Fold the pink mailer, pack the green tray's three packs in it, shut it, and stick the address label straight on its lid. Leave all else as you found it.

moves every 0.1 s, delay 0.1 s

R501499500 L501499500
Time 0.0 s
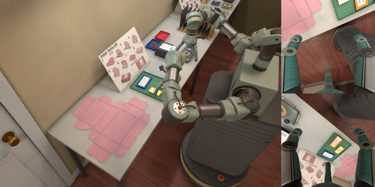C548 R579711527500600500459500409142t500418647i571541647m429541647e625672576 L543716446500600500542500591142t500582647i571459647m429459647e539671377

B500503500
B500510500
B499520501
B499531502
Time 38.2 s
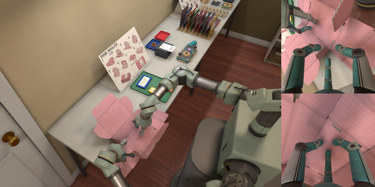C548 R503769419485599507587517453030t500477647i520511647m479512647e560702465 L477756380521575562546549426045t500530647i526485647m474485647e510735294

Rm490505504
hold
Ri507511503 L501499501500500500500
L501500501
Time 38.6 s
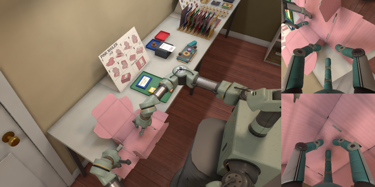C548 R503769419485599508587517453030t500477647i520511647m479512647e560702465 L470756374516574565542554428045t500530647i526485647m474485647e510734291

Lt500501500i501499500m499499500
Rm490504504 L508501495503499505500t500510500i508495500m492495500
Ri506511504 L518502486507498511500t500513500i511494500m489494500e525527473
L528504478510497516500i509495500
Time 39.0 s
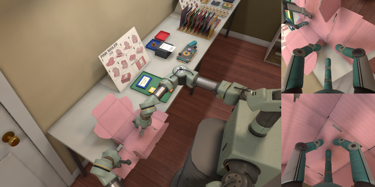C548 R502769419484599507587517453031t500477647i521511646m480512647e560702465 L471756373514574566542556428049t500533647i528484647m472484647e511735290

L531504474511497518500
Ri505511504 L532505475512497519500
L532505475512497519500
Rm490503504 L532506476512497519500
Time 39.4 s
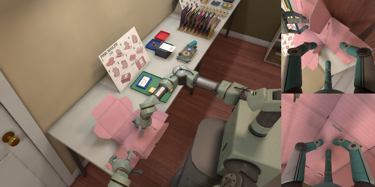C548 R502769419484598507587517453031t500477647i521511646m480512647e560702465 L481757365496566575530573438069t500543647i537479647m463479647e527748274

L532506476511497518500
L524505482508498514500
Ri505512504 L513503491
hold
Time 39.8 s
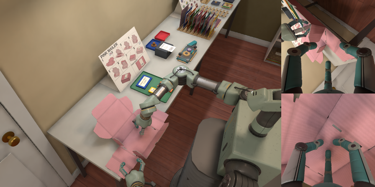C548 R503769419484598507587517453030t500477647i521511646m480512647e560702465 L492759356480552583514586450070t500543647i537479647m463479647e548758262

hold
Ri505512504 L500500501
Rm491503504
hold
L500500501
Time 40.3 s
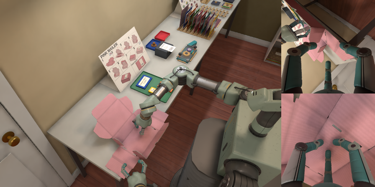C548 R502769419485599507587517453031t500477647i520511646m480512647e560702465 L493759355479550584513586451070t500543647i537479647m463479647e550759261

L498508502
Rm491502504 L495518504
Ri504513504 L491521508501500500500
L486516512
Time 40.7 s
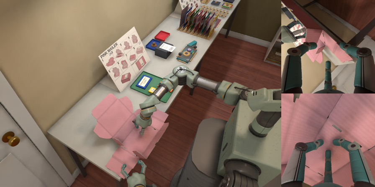C548 R503769419484599507587517453030t500477647i520511646m480512647e560702465 L491763356479550584513586451070t500543647i537479647m463479647e551760262

L485502514502502500500
L485488512503505501500
L489478510505509501500
L493473509506513501500
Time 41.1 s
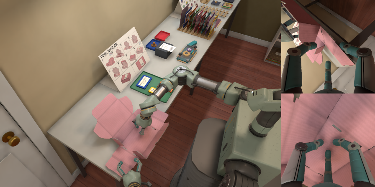C548 R503769419485599507587517453030t500477647i520511647m479512647e560702465 L487764360481548586511588453070t500544647i537479647m463479647e547761267

Rm492502504 L497473511507517501500t500499500
L498474514506520501500
L499477519505521500500t500497499
L499480523503522500500t500496499
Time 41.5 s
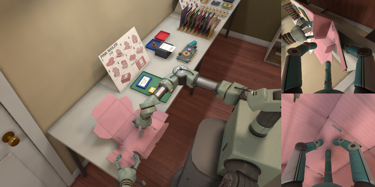C548 R502769419485599508587517453030t500477647i520511647m480512647e560702465 L486754365501540591500591460071t500545647i537479647m463479647e538756270

L500485527501522500500
Ri504514503m492501503 L501489530498521501500
L502493532494520502500t500497500
L503496532491519503500
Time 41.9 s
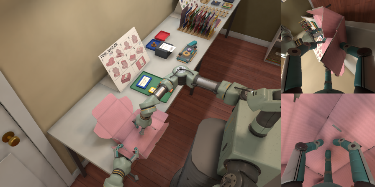C548 R502769419485599508587517453030t500477647i520511647m480512647e560702465 L486749372523539589490592462070t500543646i537479647m463479647e525749279

L504499530489518504500
L506501528487516506500
L504503520487513507500
Ri503514504 L500505510488510507500
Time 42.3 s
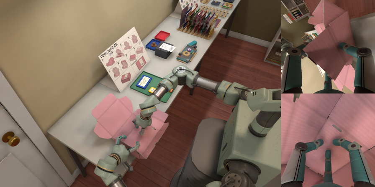C548 R502769419485599508587517453031t500477647i520511646m480512646e560702465 L488749384541554574474584453069t500542646i537479647m463478647e513738291

L493507497490506506500t500499500
L488508485492502505500
Rm493500504 L483508476492498504500
L482508473492497504500t500501500
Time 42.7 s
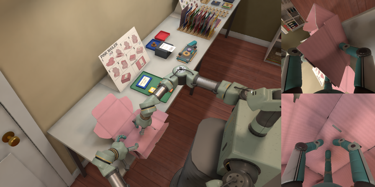C548 R503769419485599507587517453031t500477647i520511646m479512646e560702465 L486752381541565563464576445069t500541646i537479647m463479647e508730295

L486505479494497503500
Ri504515504
Lt500501500
Rm493500503
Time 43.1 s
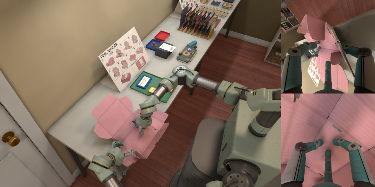C548 R503769419485599507587517453030t500477647i520511647m480512647e560702465 L481754375537571560464571440069t500542646i537479647m463479647e507727290

hold
Rm494500503
hold
R500500501500500500500
hold
Ri504514503m494499503
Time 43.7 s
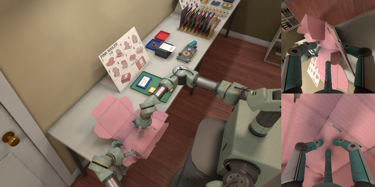C548 R503769419485599507587517454031t500477647i520512647m479512647e560702465 L481754375537571560464571439070t500543646i537479647m463479647e507727290

R503502499i503510501m498499501
Rm499499500 L502498499
Rm500500499
Ri502506501m501500499
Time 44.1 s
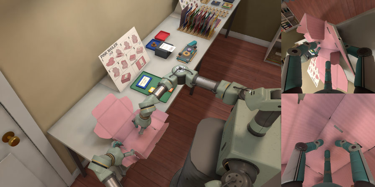C548 R502768419485599508587517454035t500477647i519520648m476511649e560701465 L481754375537571560464571439070t500543646i537479647m463479647e507727290

Ri502504500m503501498
R501499500500500500500i502502500m504501498
Ri503501500
Ri502499501
